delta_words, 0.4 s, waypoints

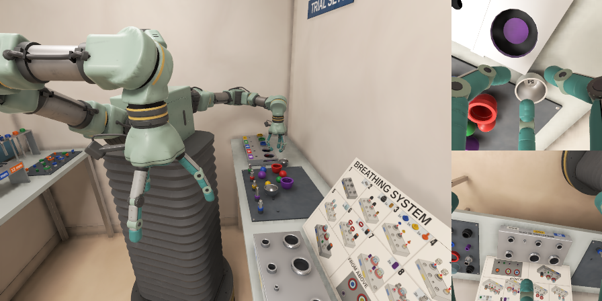R -124 246 355, 0 100 0, 31 0 95, 142, tips 0 -82 147, 71 41 147, -71 41 147. L 251 495 1171, 0 100 0, 48 0 87, 40, tips 0 29 147, 24 -14 147, -24 -13 147. Base. Camera 583, -2 39 92, 100 5 0

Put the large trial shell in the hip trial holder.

R right 0 L right 30 down 5 near 38 cw 4 open 26t500512500i512493500m488493500 B500500500
